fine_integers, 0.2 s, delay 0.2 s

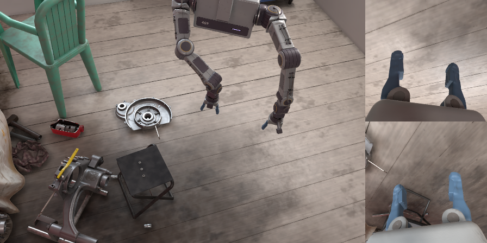R 309 36 339, 0 0 -100, 0 100 0, 72. L 321 381 323, 0 0 -100, 0 -100 0, 72. Base. Camera 1514 124 1759, -60 -12 -79, -27 96 6
30885,3608,33919,-11,31412,0,7200,32150,38100,32269,31416,0,-6,7200,0,0,0

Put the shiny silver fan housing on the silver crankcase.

30888,3614,29524,-10,31410,4,7200,32147,38113,27875,31416,0,-1,7200,7,-12,-1
